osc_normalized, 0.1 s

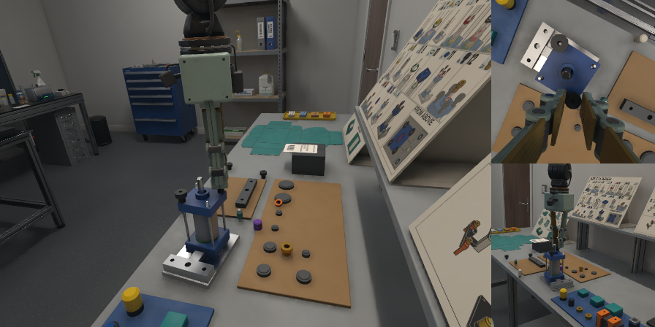R 685 160 986, 0 0 -100, 4 100 0, 24. Camera 707 -368 1248, 6 91 -42, 99 -9 -5

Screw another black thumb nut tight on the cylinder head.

[0.000, 0.000, 0.000, 0.000, 0.000, 0.000, 0.83]
